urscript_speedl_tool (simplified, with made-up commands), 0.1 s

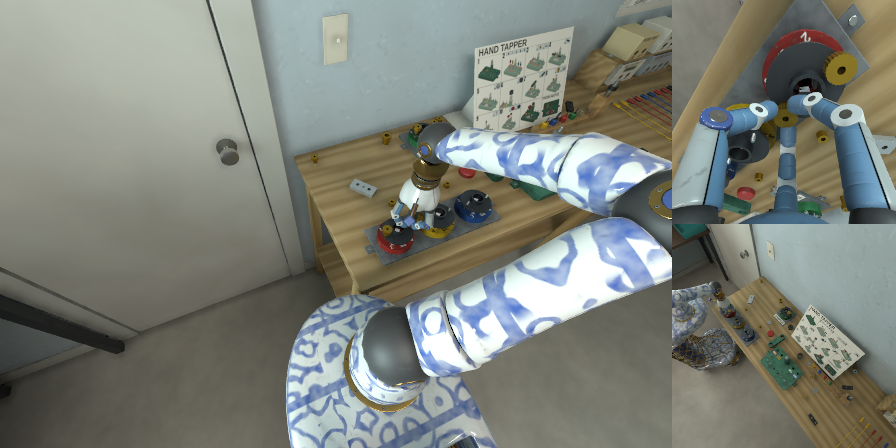R 193 596 427, 1 100 1, -57 0 82, 19, tips 0 -16 145, 17 3 145, -14 14 146. Base. Head -22 55. Camera 675, 0 82 57, 100 0 0

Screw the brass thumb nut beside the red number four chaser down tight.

speedl(in_tool([0.006, -0.003, 0.002, 0.03, 0.02, 2.07]), a=5)
rq_move(249)
set_thumb([0.000, 0.000, 0.000])
set_index([0.001, 0.016, 0.006])
set_middle([-0.008, -0.016, 0.005])
set_base([0.000, 0.000, 0.00])
set_head([0.00, 0.00])
